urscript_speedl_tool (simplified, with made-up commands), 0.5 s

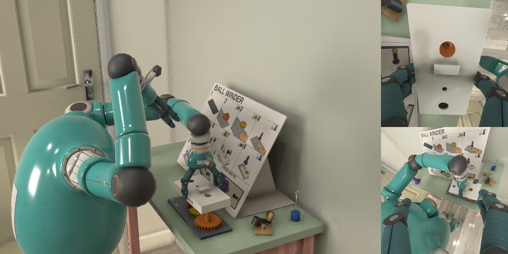R -114 385 1257, 25 67 70, 75 32 -57, 126, tips 0 -75 146, 12 74 147, -12 74 147. L 17 712 1375, 1 100 0, -89 1 -46, 103, tips 0 62 146, 12 -58 146, -12 -58 147. Base. Camera 1722, -1 33 94, 100 3 0

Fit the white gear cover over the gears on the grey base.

right: speedl(in_tool([0.000, 0.000, 0.000, 0.00, 0.00, 0.00]), a=5)
right: rq_move(0)
right: set_thumb([0.000, 0.000, 0.000])
right: set_index([0.000, 0.000, 0.000])
right: set_middle([0.000, 0.000, 0.000])
left: speedl(in_tool([0.004, 0.001, 0.042, 0.00, 0.00, 0.06]), a=5)
left: rq_move(76)
left: set_thumb([0.000, 0.000, 0.000])
left: set_index([0.000, 0.000, 0.000])
left: set_middle([0.000, 0.000, 0.000])
set_base([0.000, 0.000, 0.000])
